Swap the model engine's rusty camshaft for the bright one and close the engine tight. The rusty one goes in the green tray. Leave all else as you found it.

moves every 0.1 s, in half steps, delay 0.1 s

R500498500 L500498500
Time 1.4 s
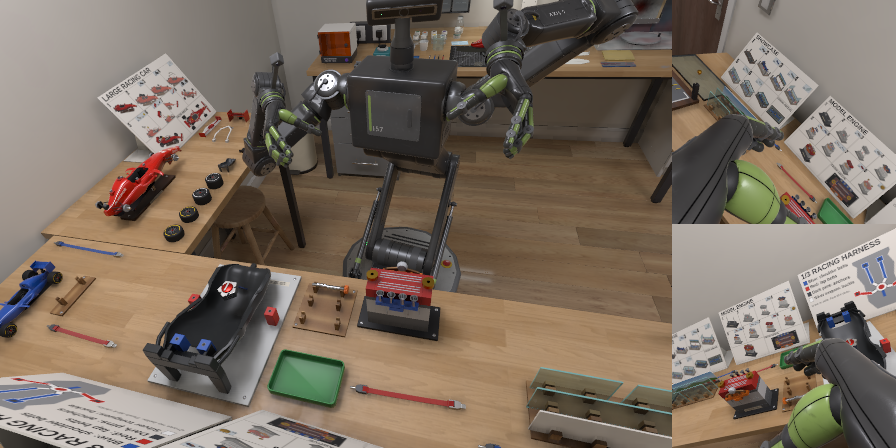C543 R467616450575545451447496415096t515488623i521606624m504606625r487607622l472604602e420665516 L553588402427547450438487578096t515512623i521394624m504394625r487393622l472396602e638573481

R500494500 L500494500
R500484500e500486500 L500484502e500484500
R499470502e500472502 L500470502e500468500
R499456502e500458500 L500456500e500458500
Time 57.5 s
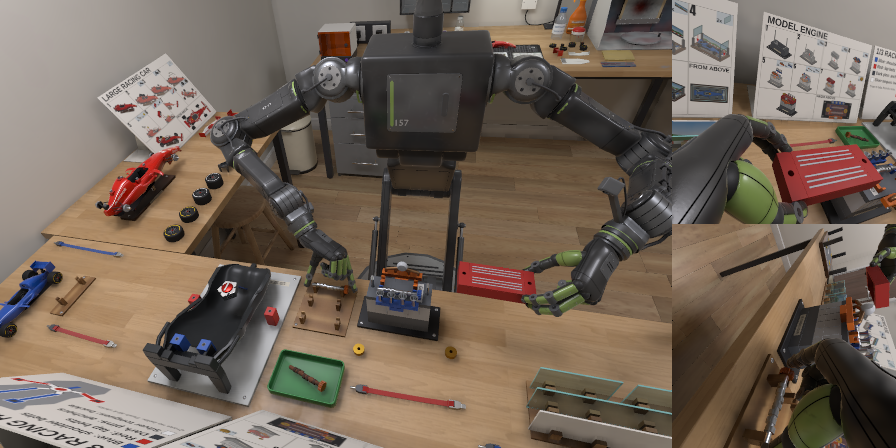C543 R477681395490583446597496476071t515488623i515604624m506543574r490540566l479539560e415626484 L572645359422559521526500596050t515486624i524421625m506421625r490457556l478458551e659634434

hold
Rt500508501i500495501
Rt500504501i500501500
Rt500509502i499496501m500500499r500500499l500500498
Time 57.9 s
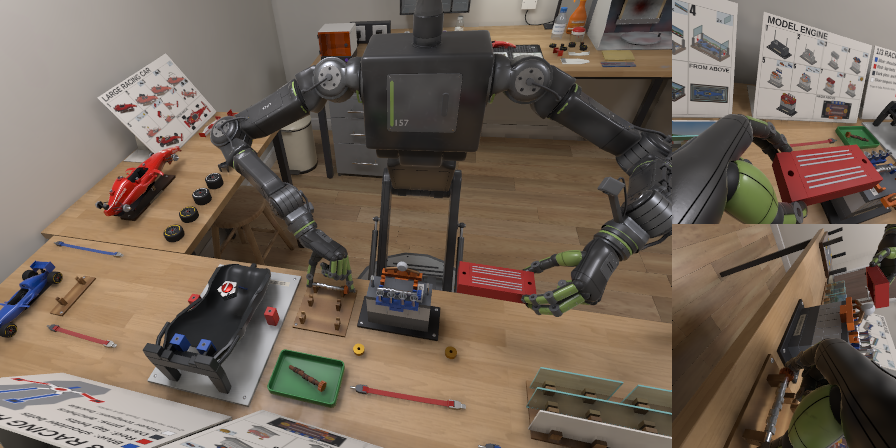C543 R477681395490583446597496476062t515493624i516598626m506543574r490540566l479539560e415626484 L572645359422559521526500596050t515486624i524421625m506421625r490457556l478458551e659634434

Rt500514503i499492502m500500497r500500497
Rt500513502i500489502l501500497
Rm500500497r500500497
Rm500500497r500500497l501501497
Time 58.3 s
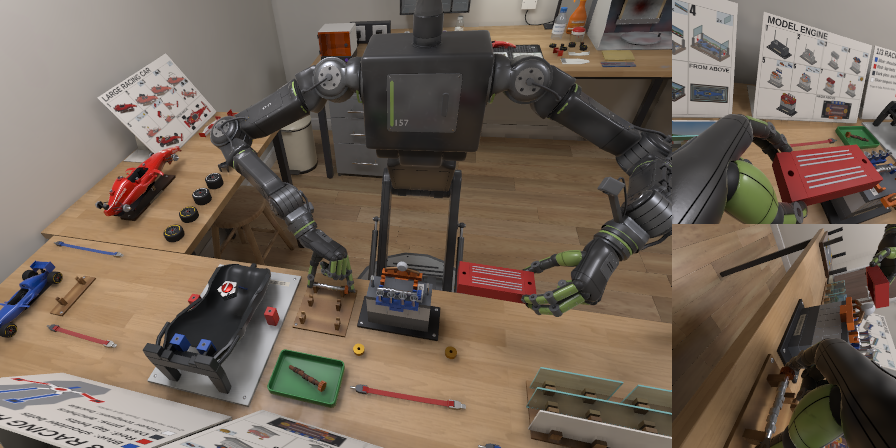C543 R477681395490583446597496476059t515496625i515598626m506543571r490540563l479539557e415626484 L572645359422559521526500596050t515486624i524421625m506421625r490457556l478458551e659634434

Rm500500497r500500497
Ri500490502m500500497r500500497l500500498
Rm500500497r500500497l500500498
hold
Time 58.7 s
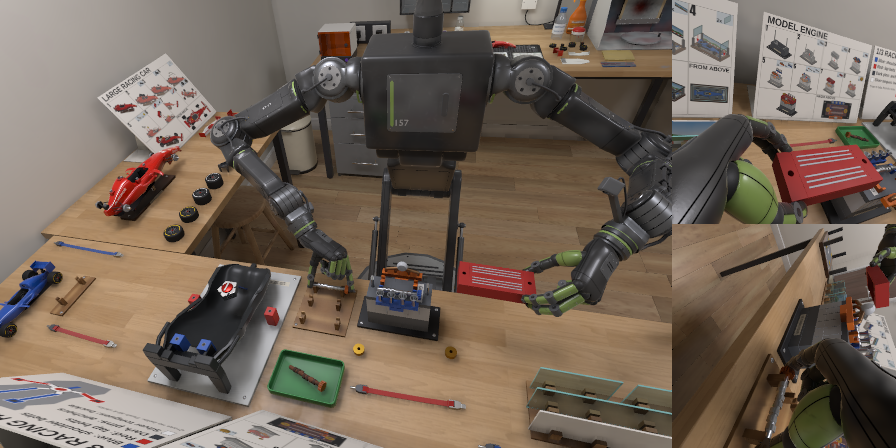C543 R477681395490583446597496476059t515497625i515598626m506543566r490540559l479540554e415626484 L572645359422559521526500596050t515486624i524421625m506421625r490457556l478458551e659634434

Rm500500497r500501498l500501498
R500486502
R500470502
R500456500m500501499r499501499l500501499
R506444499
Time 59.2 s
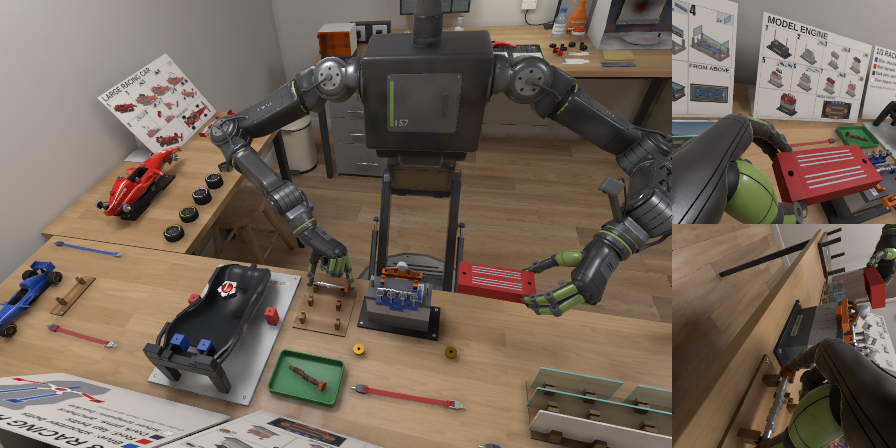C543 R477677395490583446597496476059t515496625i515598626m506543564r491541557l479540552e414624484 L572645359422559521526500596050t515486624i524421625m506421625r490457556l478458551e659634434

R514428497
R521414493m500501499r500501499l500501499
R526406490
R530404489e502488454
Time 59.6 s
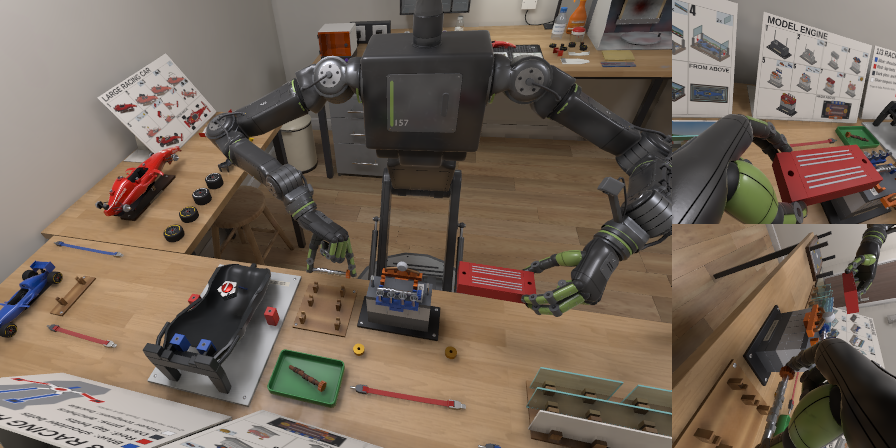C543 R480660393490583446597496476060t515497625i515598626m506545563r490542556l478542551e414622479 L572645359422559521526500596050t515486624i524421625m506421625r490457556l478458551e659634434

R538408487e509492440
R549416482e519502424
R568442474e534516406
R585470468e550524396
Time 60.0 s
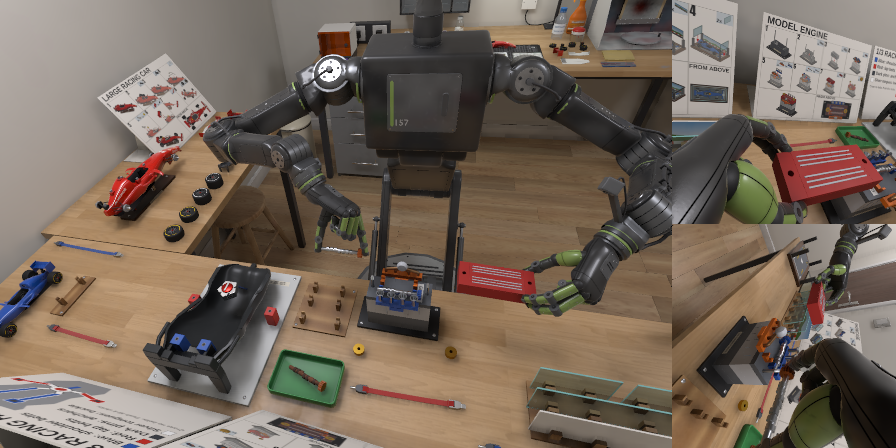C543 R490642389490583446597496476060t515496625i515598626m506545563r490542556l478542551e418623463 L572645359422559521526500597050t515486624i524421625m506421625r490457556l478458551e659634434

R592492464e561530400
R590506465498500500500e566528411
R578526472e559532437
R561538480e550532460
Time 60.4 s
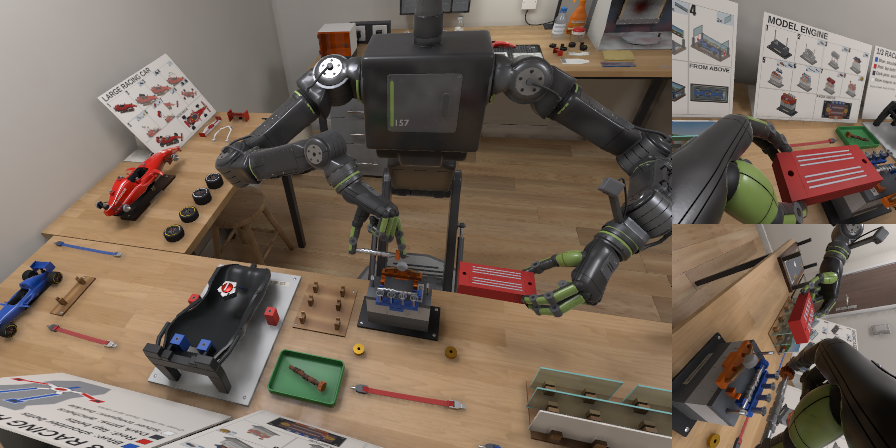C543 R510642381490583446597496476060t515497625i515598626m506545563r490542556l478542551e432629444 L572645359422559521526500596050t515486624i524421625m506421625r490457556l478458551e659634434

R535538490e529526485
R512532499
R500518502
hold
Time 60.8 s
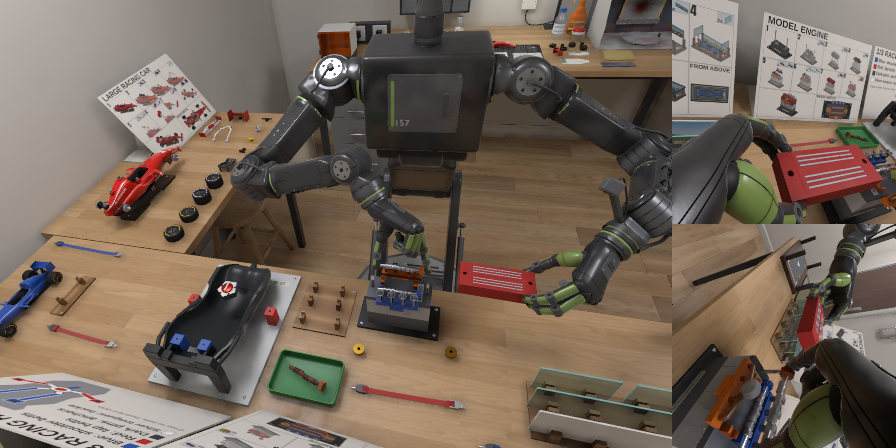C543 R516649379490583446597496476060t515497625i515598626m506545563r490542556l478542551e435633442 L573645359422559521526500597050t515486624i524421625m506421625r490457556l478458551e659634434

hold
hold
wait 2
R497496503
hold
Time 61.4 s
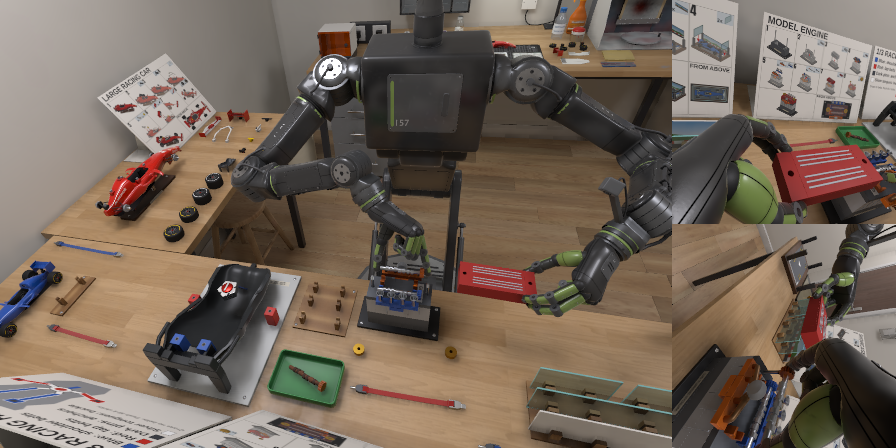C543 R516650379490583446597496476060t515497625i515598626m506545563r490542556l478542551e435633443 L573645359422559521526500597050t515486624i524421625m506421625r490457556l478458551e659634434

R497498503
hold
hold
R499510502500502502500
R500522500501504504500
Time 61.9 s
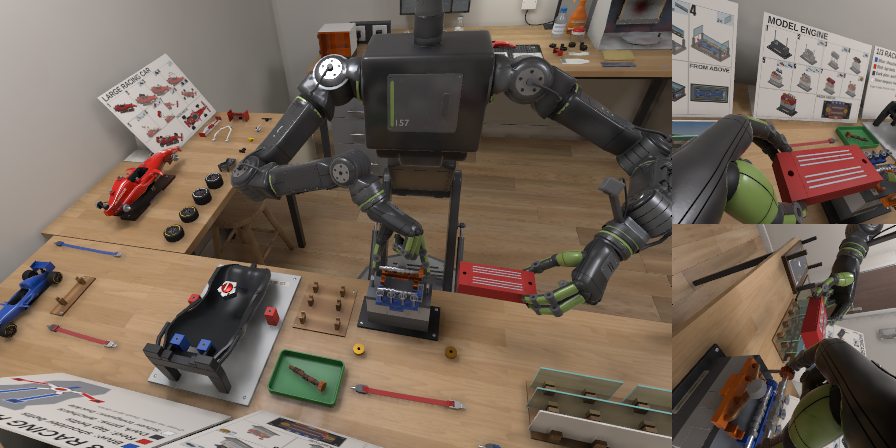C543 R516651379489583446597497476060t515497625i515598626m506545563r490542556l478542551e436634443 L572645359422559521526500596050t515486624i524421625m506421625r490457556l478458551e659634434

R500528502
R500528502
R499522502
R499516502
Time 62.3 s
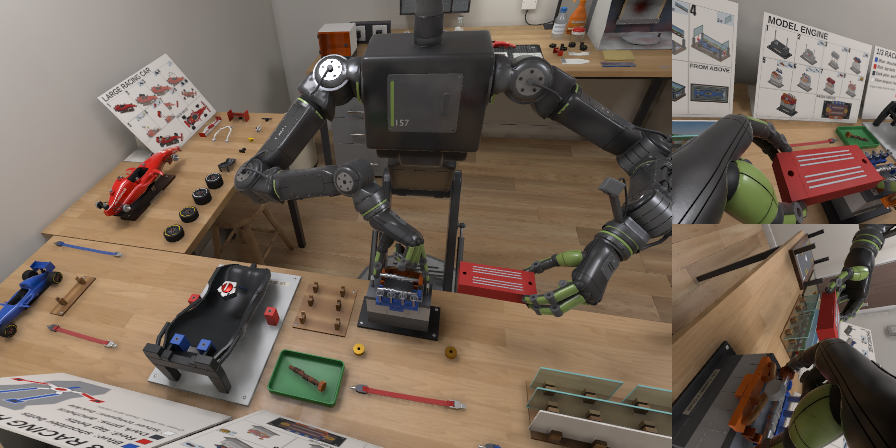C543 R516657378488583446597498475060t515497625i515598626m506545563r490542556l478542551e436637445 L572645359422559521526500596050t515486624i524421625m506421625r490457556l478458551e659634434

R499510502
R499508502t500508501i501491502
Rt500503501i500497501
Rt500499500i500501500
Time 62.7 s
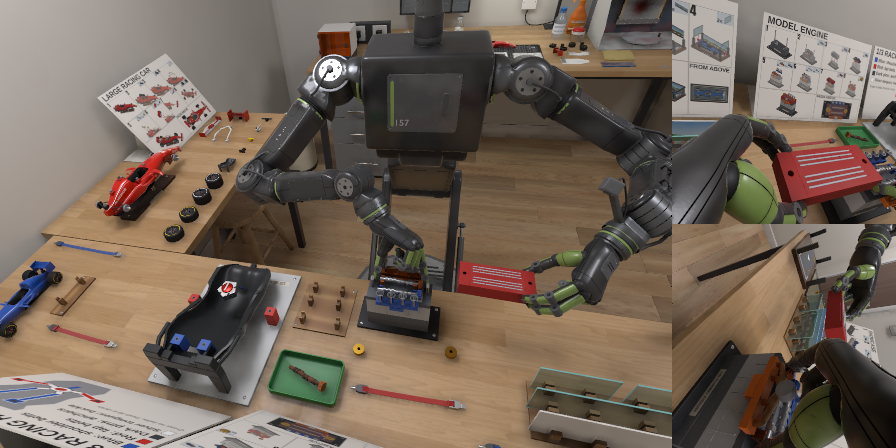C543 R516659378488583446597498475061t515496625i515598626m506545563r490542556l478542551e437638445 L572645359422559521526500596050t515486624i524421625m506421625r490457556l478458551e659634434

Rt500497500i500503499
Rt500496499i500503499
Rt501494498i500505498m500499505r500500503l500498504
Ri500506498m500499506r500499504l500499503
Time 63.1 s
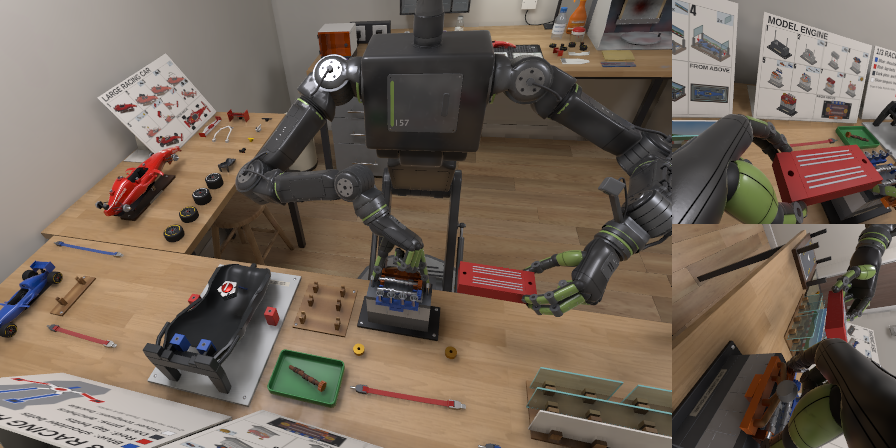C543 R516659379488583446597498475067t515491624i515600626m506545564r490542557l478542551e437638446 L573645359422559521526500596050t515486624i524421625m506421625r490457556l478458551e659634434

Rt500497499m500500506r500500505l501498506
Rt500499500m500500506r500500504l500500503
Rm500500505r500500504l500500503
Rm500499504r500500502l500500502
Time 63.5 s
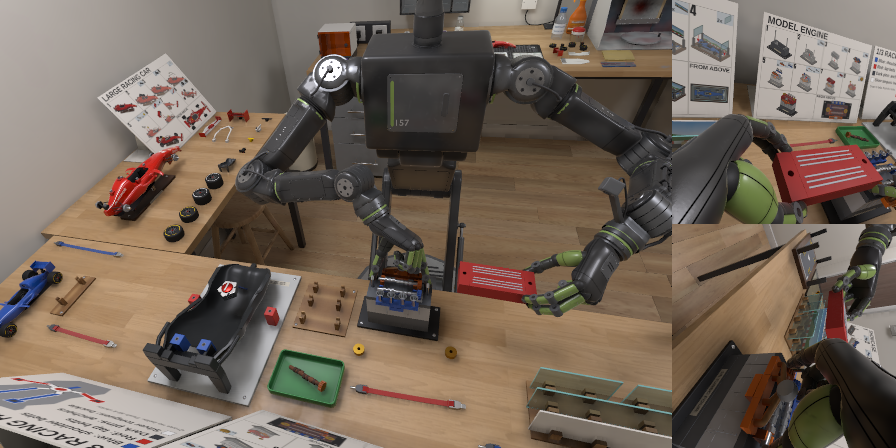C543 R516659379488583446597498475071t515488623i515604624m506544572r490542563l478540557e437638446 L572645359422559521526500596050t515486624i524421625m506421625r490457556l478458551e659634434

Rr500500502
hold
Rr500499501l500500501
Rr500499501
Rl501499501
Rr500499501
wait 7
R499496502
R499486502
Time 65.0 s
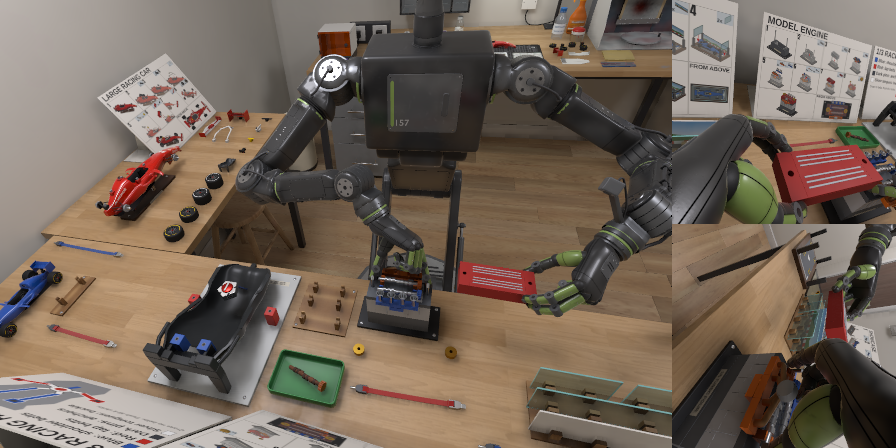C543 R516659379488583446597498475071t515488623i515604624m506543574r490540566l479539559e437638445 L572645359422559521526500596050t515486624i524421625m506421625r490457556l478458551e659634434

R499474502e497484488
R499462502e498478484 Lt504464490
R499452502e500476482
R499456502e502480483
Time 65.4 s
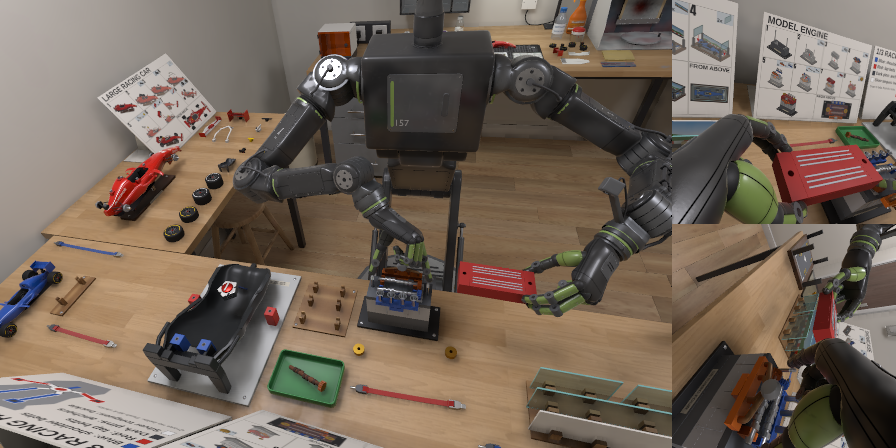C543 R516652379488583446597498475071t515488623i515604624m506543574r490540566l479539559e436634443 L572645359422559521526500596050t515486624i524421625m506421625r490457556l478458551e659634434

R499470502e503484487
R499484502
hold
hold
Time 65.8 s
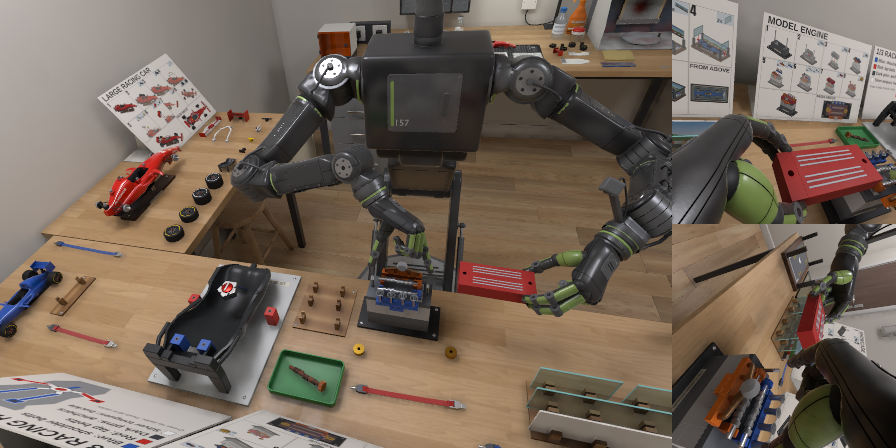C543 R516648379488583446597498475071t515488623i515604624m506543574r490540566l479539559e436632441 L572645359422559521526500596050t515486624i524421625m506421625r490457556l478458551e659634434

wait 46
R493486497502500500500
R485474489504496499500
R465468471512490499500
R444468451521484495500
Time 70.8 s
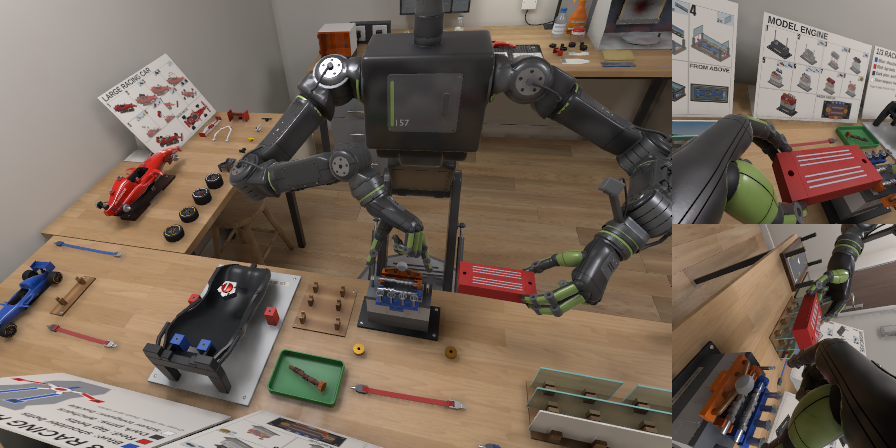C543 R514645377489585448597498477071t515488623i515604624m506543574r490540566l479539559e435628440 L573645359422559521526500596050t515486624i524421625m506421625r490457556l478458551e659634434

R430478436525480494500
R427498433527478494500 L496496501
R437530443527476492500 L487496505500500498500
R451560456527476492500 L472496511
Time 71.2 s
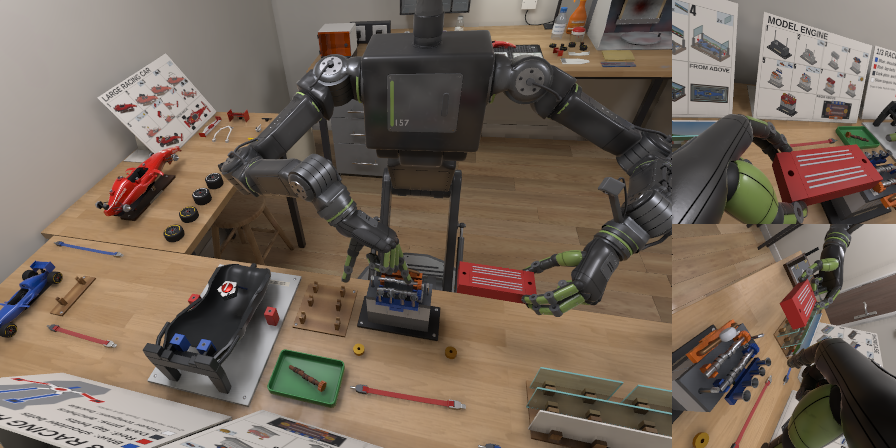C543 R500643363500594465600497491071t515488623i515604624m506543574r490540566l479539559e436623435 L572645359422559521526500597050t515486624i524421625m506421625r490457556l478458551e658634434

R462582468527478494500 L448496516499500496500
R471590474525480494500 L427496521499500494500
R477588481521482495500 L414496526
R482578486518486496500 L408498527
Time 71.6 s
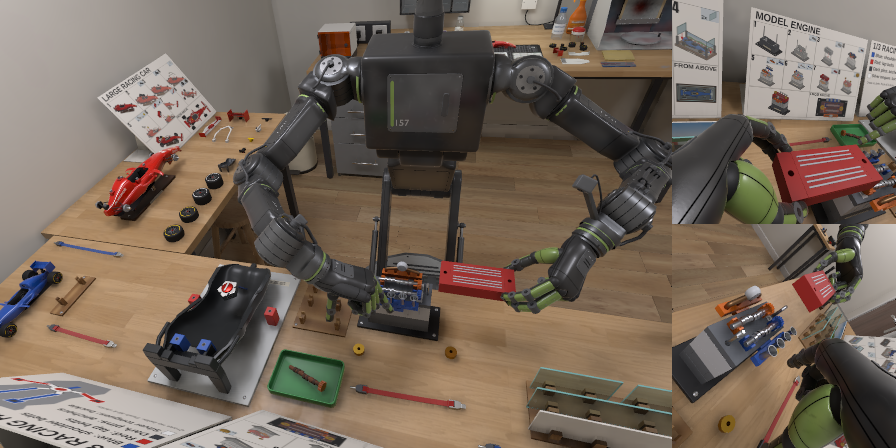C543 R493661357510598485599491507071t515488623i515604624m506543574r490540566l479539559e446625428 L560645362424562521526499597050t515486624i524421625m506421625r490457556l478458551e653637428

R488558494510492498500 L406498530
R496536499 L410498529
R497516503 L420502527
R499504504 L431506522
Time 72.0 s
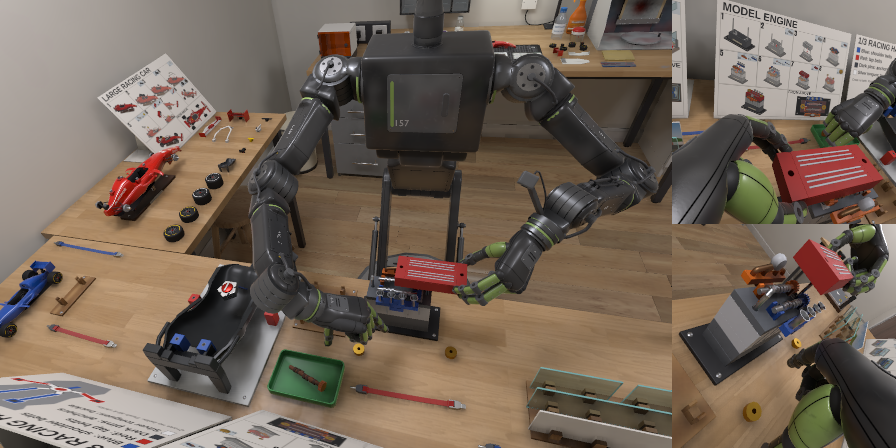C543 R491673355512599492599489511071t515488623i515604624m506543574r490540566l479539559e451627426 L540645368424562521526499597050t515486624i524421625m506421625r490457556l478458551e641646422

L450508516
L470506511
L487504505
hold
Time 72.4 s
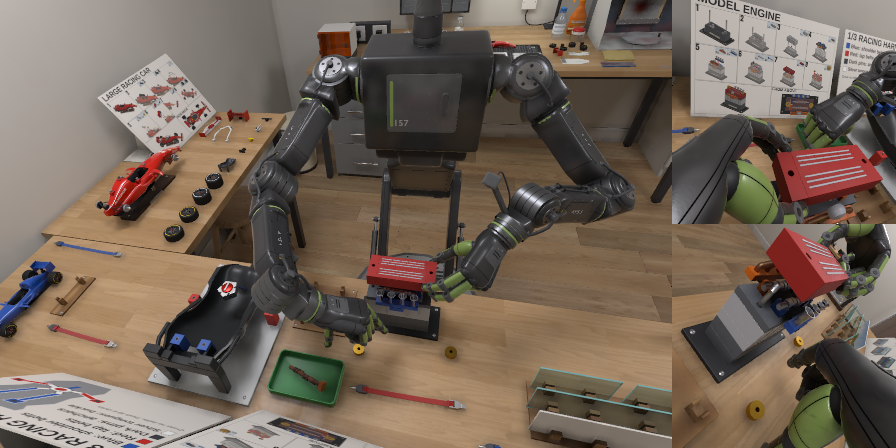C543 R491673355512599492599489511071t515488623i515604624m506543574r490540566l479539559e451627426 L530647371424562521526499597050t515486624i524421625m506421625r490457556l478458551e634649420

L500498502
hold
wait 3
L502498501
hold
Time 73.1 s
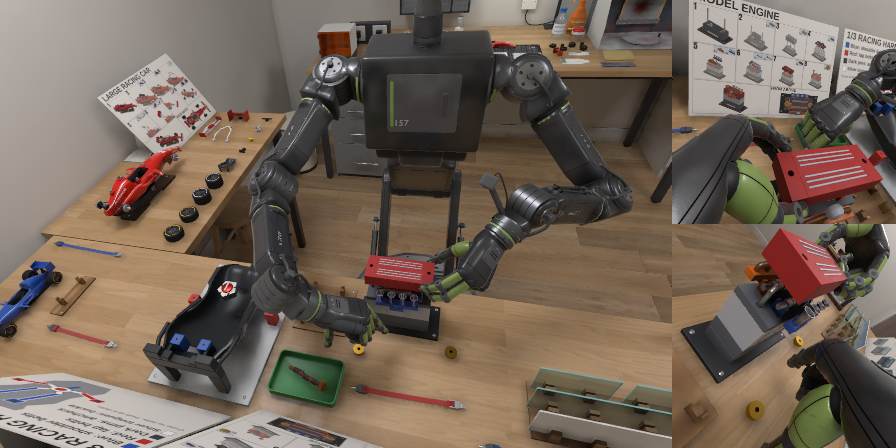C543 R491673355512599492599489511071t515488623i515604624m506543574r490540566l479539559e451627426 L530648371424562521526499597050t515486624i524421625m506421625r490457556l478458551e634649420

L500498502
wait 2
Rm500500501
Ri502502500m499501510
Ri505502500m498509530
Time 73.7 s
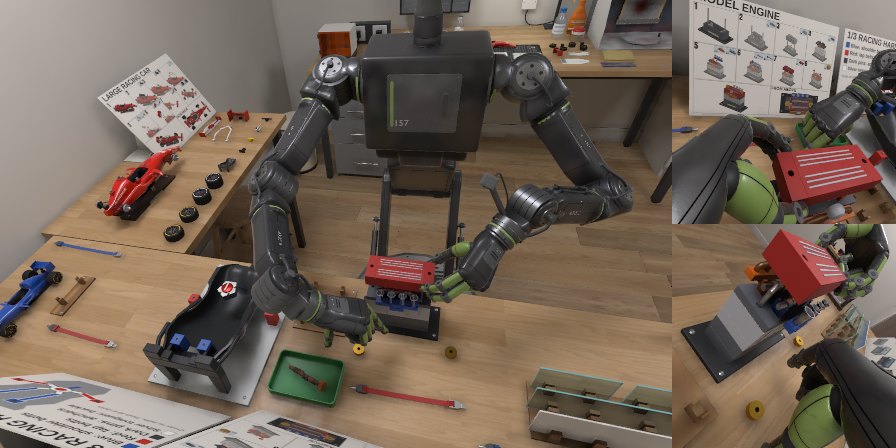C543 R491673355512599492599489511071t515488623i516605624m506543577r490540566l479539559e451627426 L530648370424562521526499597050t515486624i524421625m506421625r490457556l478458551e634649420

Ri507501500m499536546
Ri506500500m500560538
Rm502547519
Rm502529503
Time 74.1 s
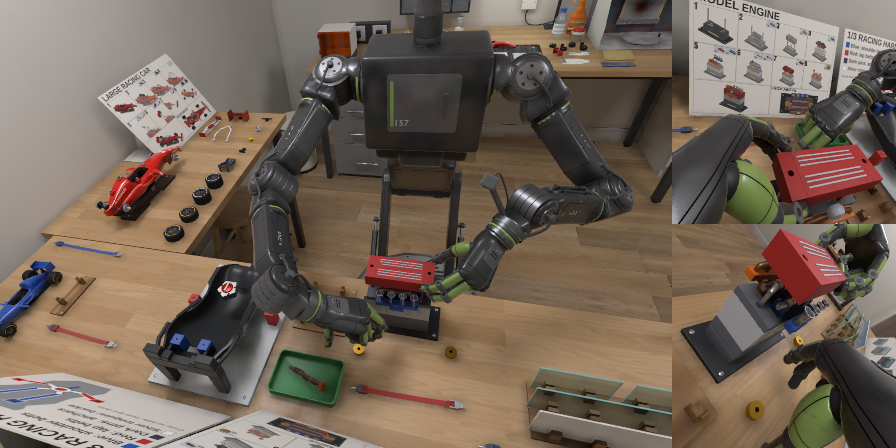C543 R491673355512599492599489511096t515488623i523605624m505596626r490540566l479539559e451627426 L530648370424562521526499597050t515486624i524421625m506421625r490457556l478458551e634649420

Rm501511500
hold
hold
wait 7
Rt500515501i500485501m500489499 L499504504
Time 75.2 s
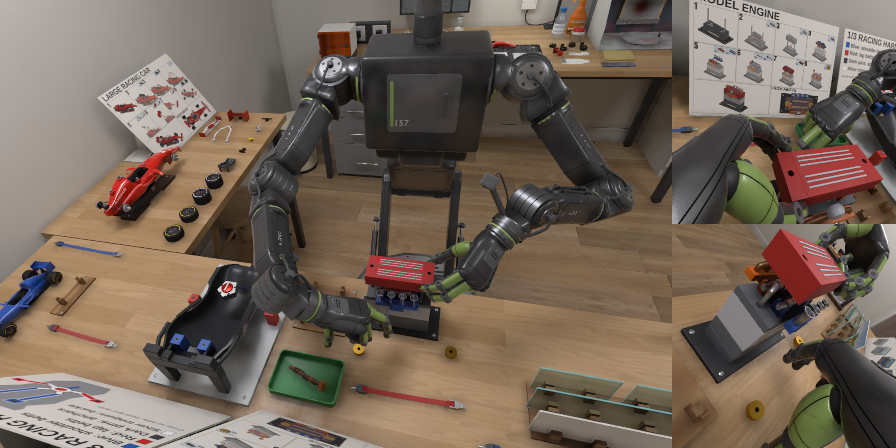C543 R491673355512599492599489511096t515488623i523605624m506607626r490540566l479539559e451627426 L530648370424562521526499597050t515486624i524421625m506421625r490457556l478458551e634649420

Rt500517501i500484501m500488499 L499510504499500502500
Rt500514501i500486501m500489500 L499510504
Rt500512500i500488500m500487500 L500508502
Rt500514500i500488500m500488500 L500508502
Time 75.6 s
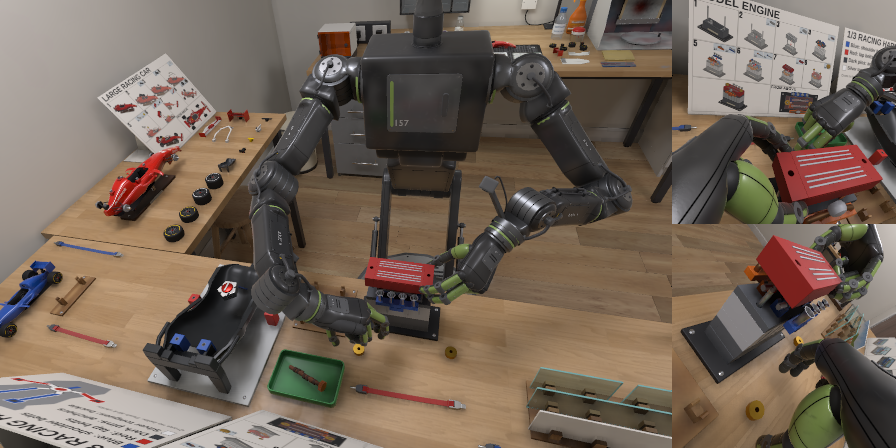C543 R491673355512599492599489511068t515506625i523587626m506592625r490540566l479539559e451627426 L530650371424561521526500597050t515486624i524421625m506421625r490457556l478458551e635650422

Rt500513500i500489500m500488500 L499506502
Rt500511500i500488500m500488500 L499502502
Rt500508500i500495500m500488500
Rt500502500i500495500m500494500 L500498502
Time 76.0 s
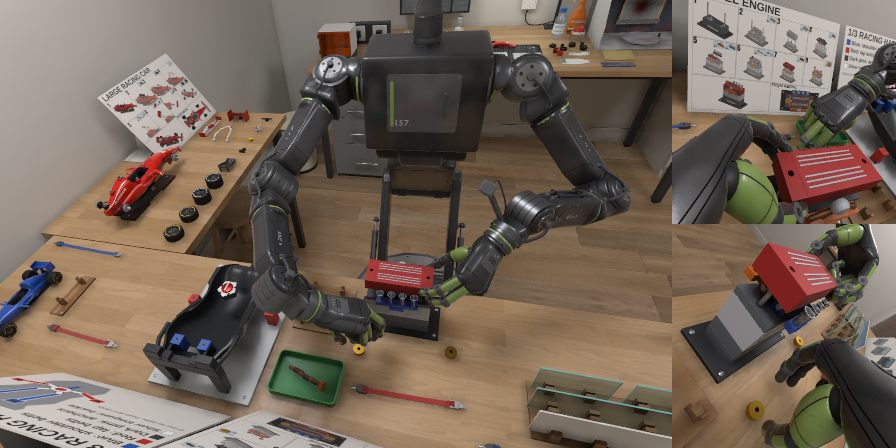C543 R491673355512599492599489511038t515521625i523572625m506575625r490540566l479539559e451627426 L530651371424561521526500597050t515486624i524421625m506421625r490457556l478458551e635651422

Rt500503500m500495500
Ri500497500m500499500
Rt500507498i500495499m500496499r500500498l500500498
R500498502t500502500i500498500m500499500r499500500l500501500
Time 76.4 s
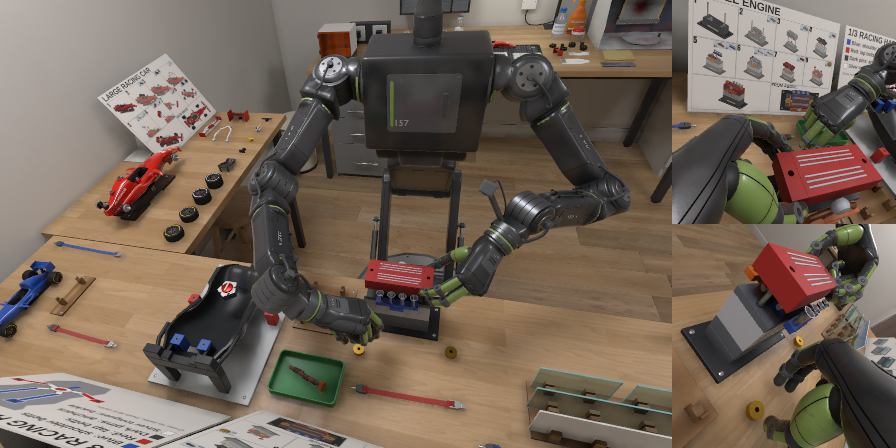C543 R491673355512599492599489511031t515524624i523569625m506571625r490540565l479539559e451627426 L530652371424561521526500597050t515486624i524421625m506421625r490457556l478458551e635651422

Rt500499500i500501500m500499500r500500501l500500501
hold
hold
R500502502 L500504502
R500506502 L500512502t502464490
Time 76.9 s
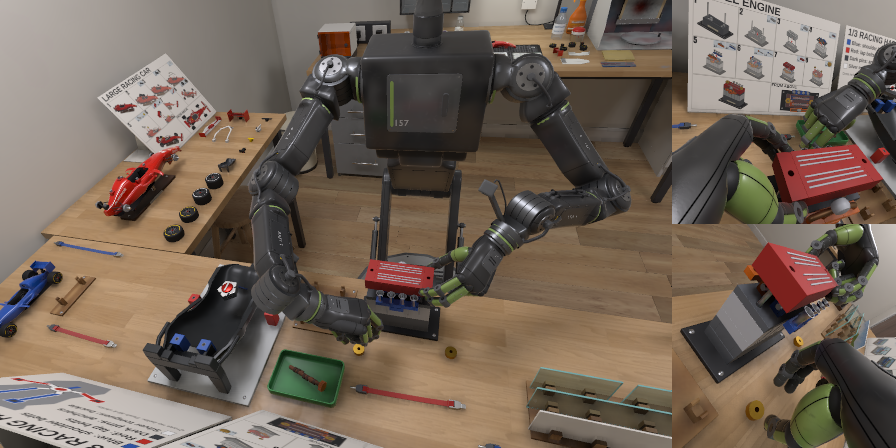C543 R491673355512599492599489511031t515524624i523570625m506570625r490540566l479539560e451627426 L530652371424561521526500597050t515486624i524421625m506421625r490457556l478458551e635651422

R500508502 L499518502
R500508502500498500500 L499520502
R500508502 L500518502500500498500
R501508504 L500514502
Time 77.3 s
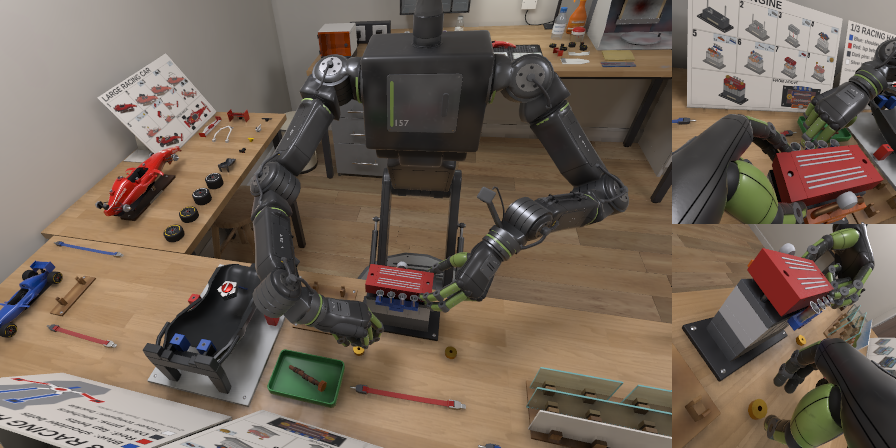C543 R491676355512599492599489512031t515524624i523570625m506570625r490540566l479539560e453627425 L530657371424562520526500597050t514486624i524421625m506421625r490457556l478458551e635652424

R501508504 L499508504499500496500
R500506502 L499506504499500496500t503472494i499515498m499513497
R500504502 Lt501490499i500505499m500505499
L499500502500500498500t500501500i500499500m500499500
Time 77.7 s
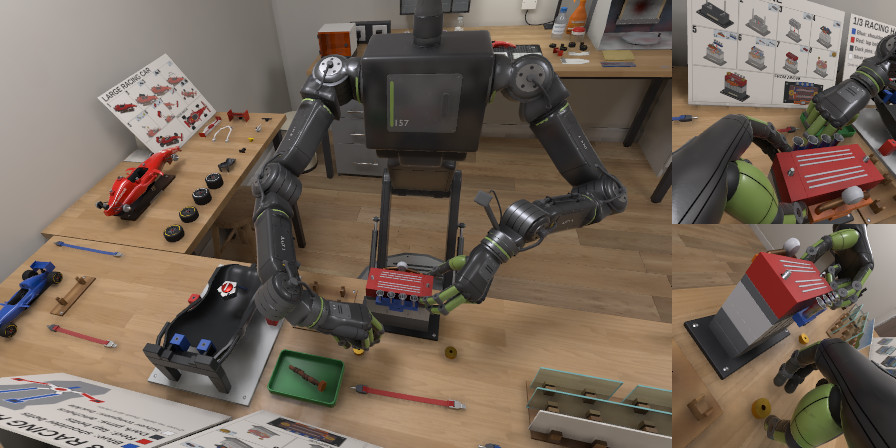C543 R491678355512599492599489512031t515524624i523570625m506570625r490540566l479539560e453628425 L530658371425563520526500597051t515486624i524421625m506421625r490457556l478458551e635652424

Lt499503500i500497500m500497500
Lt499504500i500495500m500495500
Lt500512499i499487500m500487500r500502504l501502503
Lt500509500i499491500m500492500r500501504l501503504
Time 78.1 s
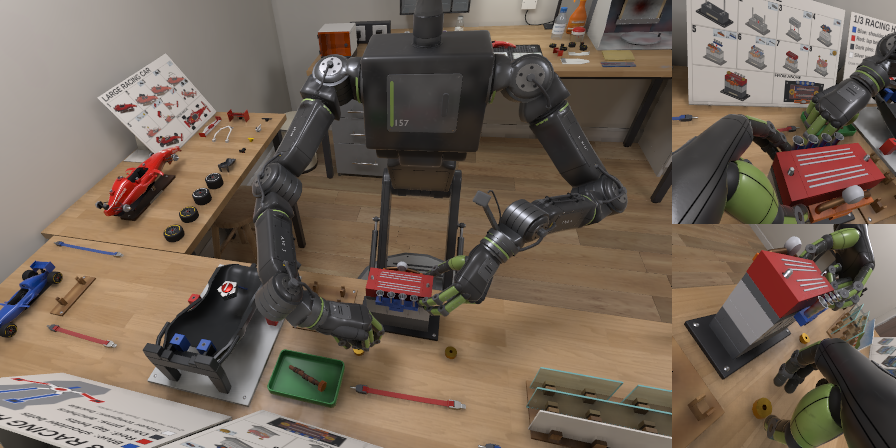C543 R491678355512599492599489512031t515524624i523570625m506570625r490540566l479539560e453628425 L530658371426564520526500597064t514492624i524414625m507414625r490458557l478458551e634652424

Lt501505500i500496500r500502507l500501504
Lt501499500m500501500l500501502
Lr500500504l500500502
L500496502i500501500r500500502
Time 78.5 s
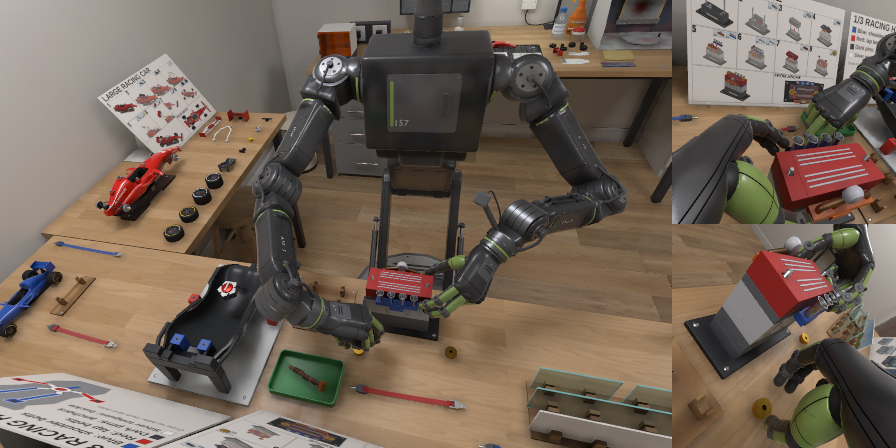C543 R491678355512599492599489512031t515524624i523570625m506570625r490540566l479539560e453628425 L530658371426564520526500597071t515496624i524410625m507410625r490459564l478460556e634652424

Lr500500502l501500502
Lr500500502
L508496500l500500502
L518496498r500500501l500500502
L533494492
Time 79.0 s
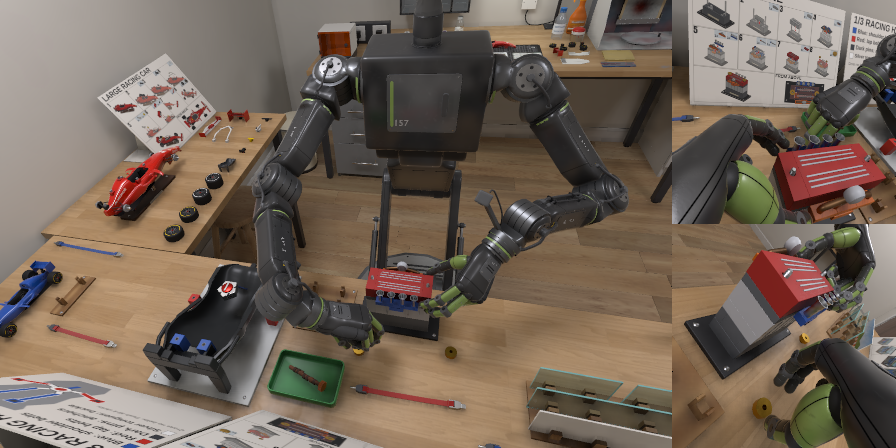C543 R491678355512599492599489512031t515524624i523570625m506570625r490540566l479539560e453628425 L532658370426564520526500597071t515496624i524410625m507410625r490459566l478460558e636652424

L540492489t500493500i500506500m500506500
L530498489495504495500t500487500i500512500m500512500
L510506490489508488500t500487500i500512500m500512500
L498512484482514477500t500489500i500512500m500512500
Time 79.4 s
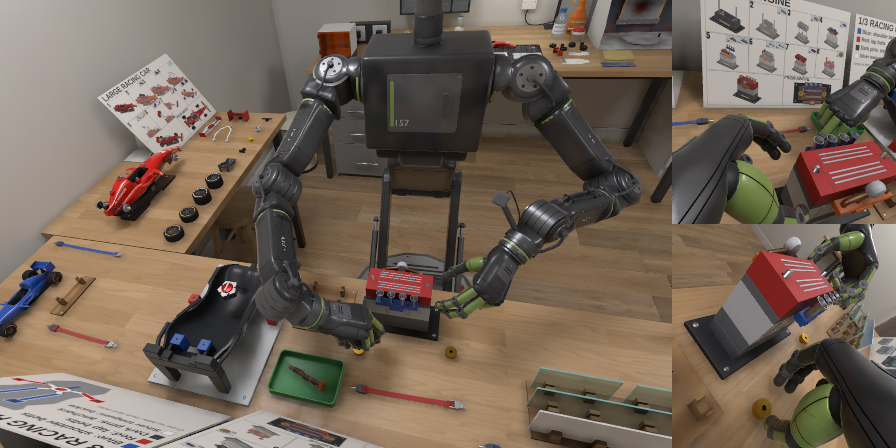C543 R491678355512599492599489512031t515524624i523570625m506570625r490540566l479539560e453628425 L538658368429568520529503596050t515485624i524421625m506421625r490460566l478461559e640648424

L495518479476520469500t500491500i500505500m500505500
L497522476471524466500t500498500i500505500m500505500
L498524474469526464500t500498500i500504500m500504500
L498524474469526462500t500501500i500501500m500501500
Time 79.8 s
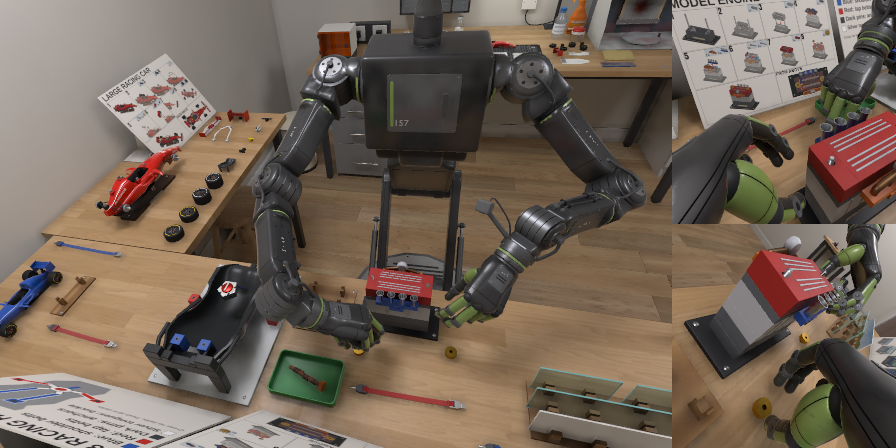C543 R491678355512599492599489512031t515524624i523570625m506570625r490540566l479539560e453628425 L538663362448584515544511589037t515479624i524427626m506427625r490460566l478460559e638645418

L497524476469524464500t500491499i499505499m500504499r500500499l501500499
L497524476471524464500t500497500i500501500m500501500r500501500l501500500
L497524476471524464500t500491498i499506499m500506498r500500499
L497524476469524464500t500502500i500499500m500499500r500500501
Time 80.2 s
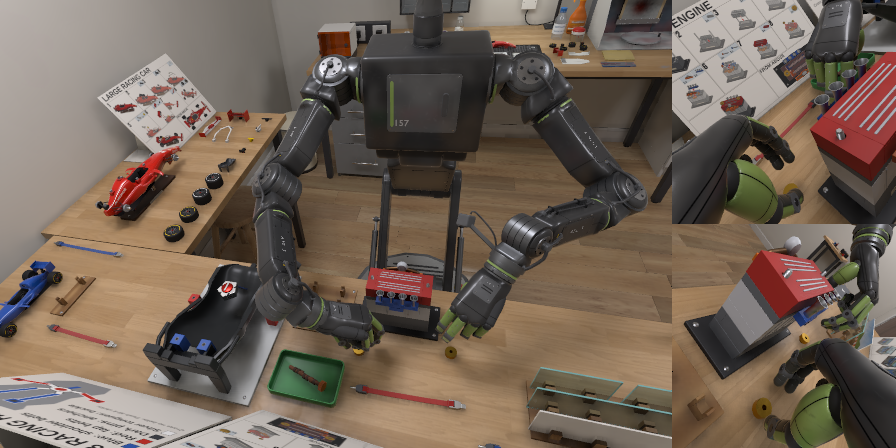C543 R491678355512599492599489512031t515524624i523570625m506570625r490540566l479539560e453628426 L539670355479598500566514574027t515474624i524432625m506431625r490460566l479461559e631641409

L497524480472522467500
L499524486480516478500
L501524494489508488500t500502501
L500514500
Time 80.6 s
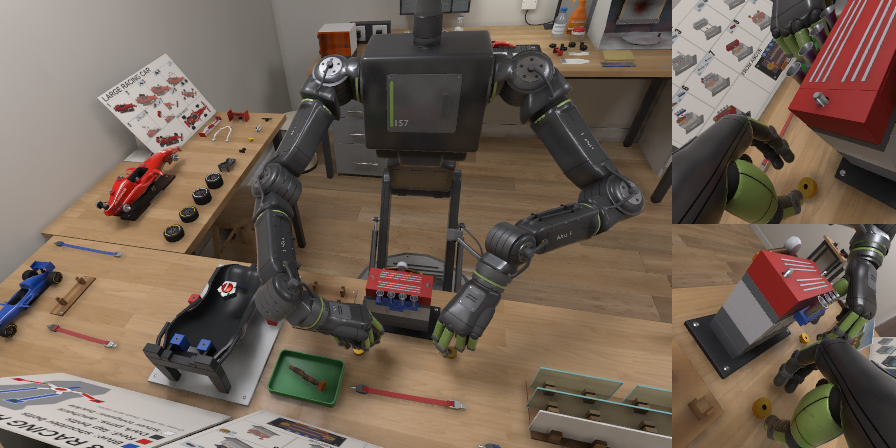C543 R491678355512599492599489512031t515524624i523570625m506570625r490540566l479539560e453628426 L539676351495599487576512564030t515476624i524431625m506430625r490460567l479461559e628640407

L499504502500500498500r500500499
hold
hold
R499506502 L500506502
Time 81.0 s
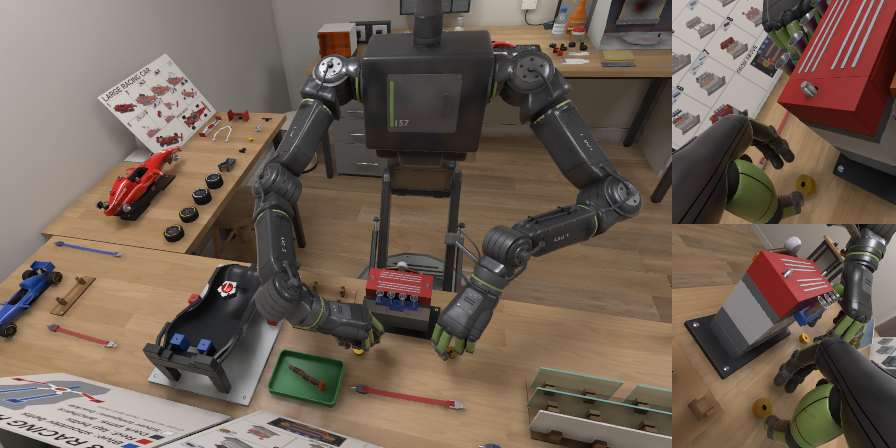C543 R491678355512599492599489512031t515524624i523570625m506570625r490540566l479539560e453628426 L539677351497599486577511563031t515476624i524430625m506430625r490460566l479461559e627641407

R500514502 L500514502
R500522502 L501522504
R500526502 L499526504
R501524504 L499524502
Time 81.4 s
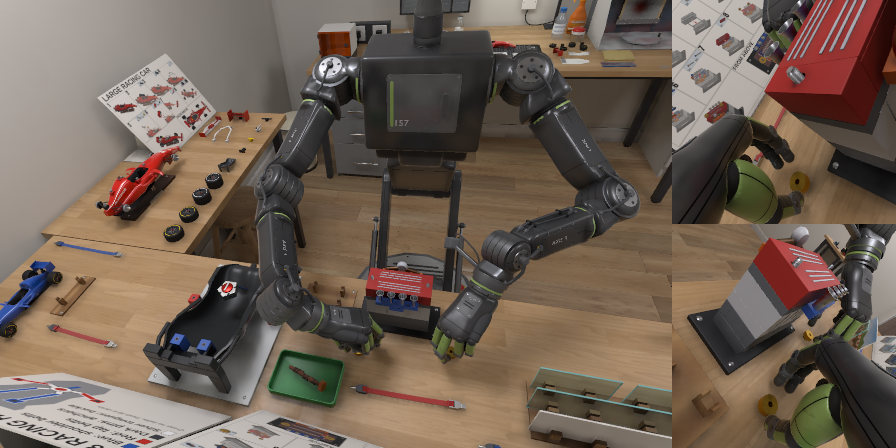C543 R491683355512599492599489512031t515524624i523570625m506570625r490540566l479539560e455630425 L539682351497599486577511563031t515476624i524430625m506430625r490460566l479461559e627642408

R501516504 L500518502
R499508502 L500508502
hold
hold
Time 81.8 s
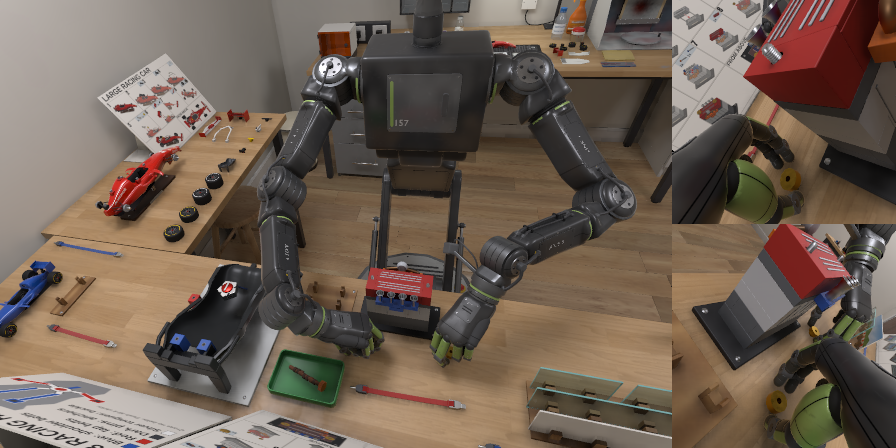C543 R491685355511599492599490512031t515524624i523570625m506570625r490540566l479539560e455630425 L539684351497599486577511563031t515476624i524430625m506430625r490460566l479461559e626643409

Rt500505500i500494500m500495500 Lt500494500i500505500m500505500
Rt500501500i500499500m500499500 Lt500498500i500501500m500501500
Rt500506499i500498499m500498499r500500499l500500499 Lt500493499i500502500m500502500r500500499
Rt501511498i500496499m500496499r500500497l501500497 Lt501488497i499504499m500505499r500500497l500500497
Rt501514496i499493498m500493498 Lt501485496i499507499m500507498
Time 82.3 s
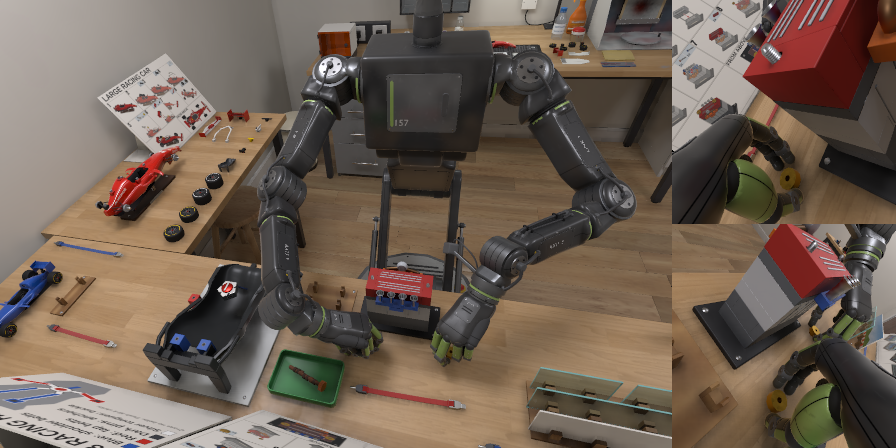C543 R491685355511599492599490512025t515528624i523567625m506567624r490540566l479539559e455630425 L539684351497599487577511563024t515472624i524433625m506432625r490460565l479461559e626643409

Rt501511497i499494499r500500497l501501497 Lr500500497
Ri499494499r500500497l501500497 L500498502m499505498r500500497l501500498
Rt501504499i500496499m500499500r500500497 Lt501490497i500506498m499506498l501499498
Rr500500497l500500498 Lr500500497l500499498
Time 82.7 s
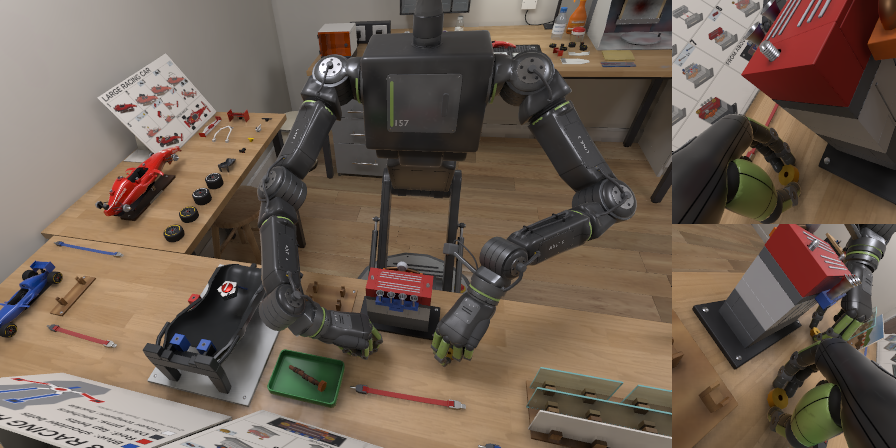C543 R491685355512599492599489512018t515532623i523565625m506564624r490540562l479539555e455630425 L539685351497599486577511563017t516467623i523435625m506435624r490460562l479460555e626644409

R500498502t501505499i499495499m500498500r500500497l500500498 Ll500500498
Rl500500498 Lt500490497i499505499r500499497l500500498
hold
Rt501507499r500501498l500501499
R500496502 L500496502r500499498l500499498
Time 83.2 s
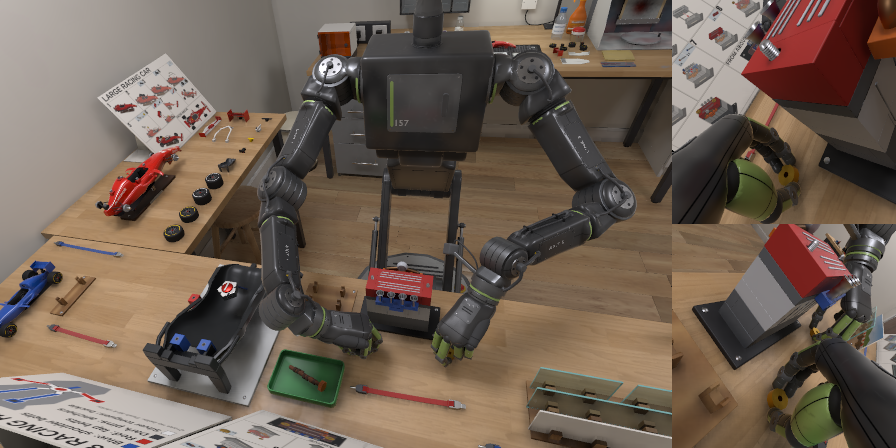C543 R491685355512599492599489512018t515531623i523565625m506564624r491540558l479539553e456630425 L539685351497599486577511563017t516467623i524436625m506435624r490459558l479460553e626644409

R500484502 L500486502
R501468504i500494499m500497499r499501499l500501499 L500468502500504502500
R501440506500494500500 L500444502500518502500t500489497r499498499
R500418510500488500500 L500426502500536500500
